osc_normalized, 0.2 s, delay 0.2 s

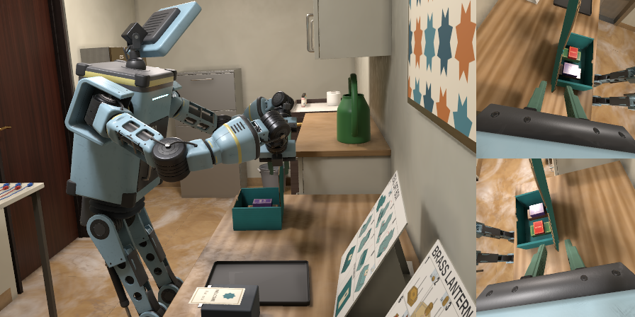R 551 -163 226, -4 63 -77, 100 6 0, 36. L 526 214 228, 2 -64 -77, -100 -5 1, 36. Base. Camera 725 -1728 612, -19 96 -21, 98 18 -6

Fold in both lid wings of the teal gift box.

[-0.005, 0.094, -0.107, -0.001, -0.007, -0.011, 1.00, 0.008, -0.098, -0.107, -0.002, 0.002, 0.011, 1.00, 0.000, 0.000, 0.000]
